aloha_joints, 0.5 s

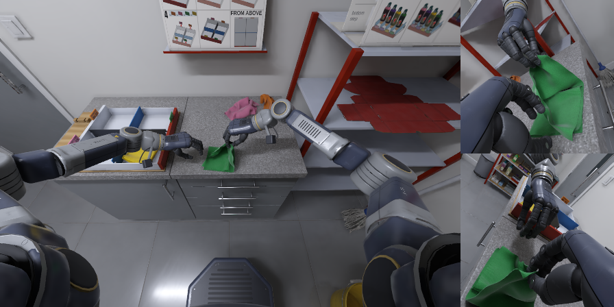R joints 29 67 -80 66 109 -57 -61, 555 -6 118, 4 27 -96, 11 96 27, 0, tips 17 46 122, 24 55 125, 6 53 124, -10 43 56, -22 42 51. L joints 51 81 -117 71 -13 43 78, 537 146 78, 13 -41 -91, -29 86 -42, 31, tips 15 -24 124, 24 -70 125, 6 -70 126, -10 -40 66, -22 -39 59. Torso joints 649. Base. Head 0 52. Camera 110 1 633, 61 0 -79, 0 -100 0
[0.891, 1.405, -2.034, 1.246, -0.223, 0.751, 1.361, 0.33, 0.015, -0.024, 0.124, 0.024, -0.070, 0.125, 0.006, -0.070, 0.126, -0.010, -0.040, 0.066, -0.022, -0.039, 0.059, 0.504, 1.177, -1.391, 1.158, 1.907, -1.000, -1.072, 0.00, 0.017, 0.046, 0.122, 0.024, 0.055, 0.125, 0.006, 0.053, 0.124, -0.010, 0.043, 0.056, -0.022, 0.042, 0.051, 0.649, 0.000, 0.000, 0.000, 0.000, 0.908]

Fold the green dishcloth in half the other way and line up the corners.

[0.802, 1.262, -2.011, 1.061, -0.238, 0.891, 1.231, 0.35, 0.015, -0.023, 0.124, 0.024, -0.071, 0.125, 0.006, -0.072, 0.126, -0.010, -0.040, 0.065, -0.021, -0.039, 0.059, 0.505, 1.176, -1.391, 1.159, 1.907, -1.000, -1.072, 0.01, 0.017, 0.059, 0.115, 0.022, 0.046, 0.121, 0.005, 0.046, 0.120, -0.010, 0.043, 0.056, -0.021, 0.041, 0.051, 0.649, 0.000, 0.000, 0.000, -0.001, 0.907]
